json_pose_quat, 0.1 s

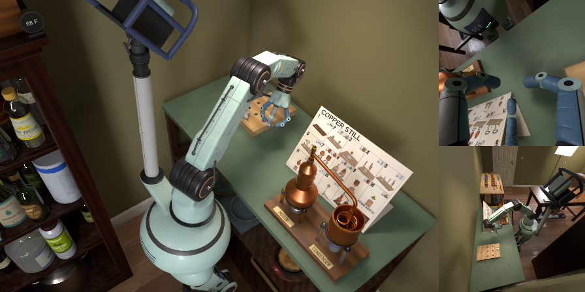R 439 129 1044, -51 -18 -84, 71 47 -53, 42, tips 0 -29 132, 25 14 133, -26 14 133. Base. Camera -357 -644 2157, 38 54 -75, 82 -57 0
{"arm": {"position": [0.439, 0.129, 1.044], "rotation": [0.187, -0.471, -0.836, 0.210], "gripper": 0.042, "thumb": [0.000, -0.029, 0.132], "index": [0.025, 0.014, 0.133], "middle": [-0.026, 0.014, 0.133]}, "base": [0.000, 0.000, 0.000]}

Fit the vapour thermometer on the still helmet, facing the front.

{"arm": {"position": [0.451, 0.175, 1.024], "rotation": [0.153, -0.531, -0.814, 0.177], "middle": [-0.026, 0.015, 0.132]}}
